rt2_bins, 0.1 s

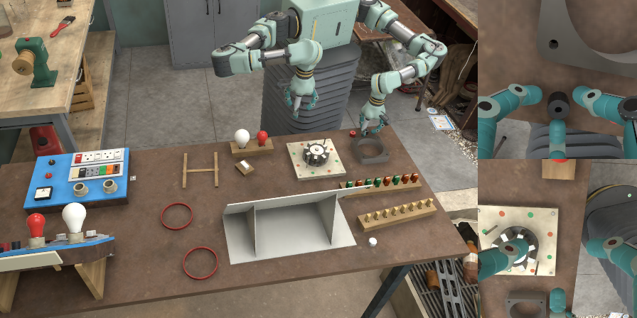R 390 -294 1003, -2 0 -100, -74 67 1, 66, tips 0 -41 147, 36 20 146, -35 21 147. L 445 33 819, 0 0 -100, 45 -89 0, 36, tips 0 26 147, 23 -13 147, -23 -13 147. Base. Camera 1303 -946 1903, -62 28 -73, 40 91 1

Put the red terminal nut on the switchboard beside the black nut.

0 128 128 128 128 128 128 155 128 135 128 122 125 127 134 124 128 128 128 128 128 128 128 202 128 124 128 124 130 128 132 130 128 128 128 128
